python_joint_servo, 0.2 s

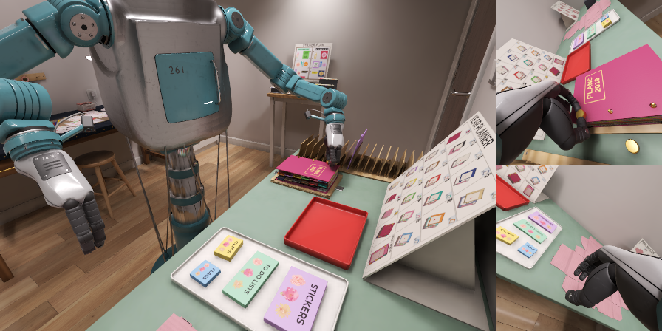R joints -16 64 9 122 46 -60 29, 396 -404 163, 0 0 -100, 100 0 0, 33, tips 15 23 124, 21 71 125, 4 71 125. L joints 24 47 -32 89 71 -54 -36, 463 294 53, -1 2 -100, -66 75 2, 4, tips 17 -33 106, 19 -60 108, 7 -44 65. Torso joints 388. Base. Camera 794 -447 427, -63 65 -44, 72 69 -2
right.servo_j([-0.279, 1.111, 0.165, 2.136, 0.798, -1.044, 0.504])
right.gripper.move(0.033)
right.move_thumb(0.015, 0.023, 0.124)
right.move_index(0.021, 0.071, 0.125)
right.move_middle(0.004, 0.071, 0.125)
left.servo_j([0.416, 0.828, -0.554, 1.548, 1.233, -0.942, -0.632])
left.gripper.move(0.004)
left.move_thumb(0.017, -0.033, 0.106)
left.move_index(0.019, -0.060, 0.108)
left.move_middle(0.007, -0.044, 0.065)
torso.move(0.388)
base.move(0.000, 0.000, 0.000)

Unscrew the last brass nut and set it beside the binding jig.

right.servo_j([-0.280, 1.112, 0.166, 2.135, 0.799, -1.044, 0.504])
right.move_thumb(0.015, 0.022, 0.124)
right.move_middle(0.004, 0.072, 0.126)
left.servo_j([0.215, 0.721, -0.358, 1.744, 0.730, -0.968, -0.004])
left.gripper.move(0.000)
left.move_thumb(0.019, -0.041, 0.102)
left.move_index(0.020, -0.050, 0.103)
left.move_middle(0.007, -0.044, 0.064)
